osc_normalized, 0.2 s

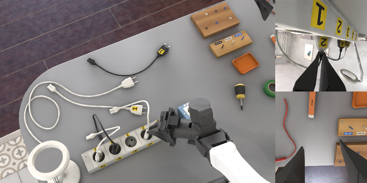R 397 -293 122, 1 3 -100, 4 100 3, 75. L 342 329 81, 74 56 -38, -58 81 7, 8. Camera 142 584 1082, 30 -28 -91, -63 -77 3

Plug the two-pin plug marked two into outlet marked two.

[0.000, 0.000, 0.000, 0.000, 0.000, 0.000, -1.00, 0.000, 0.000, 0.000, 0.003, -0.002, -0.004, 1.00]
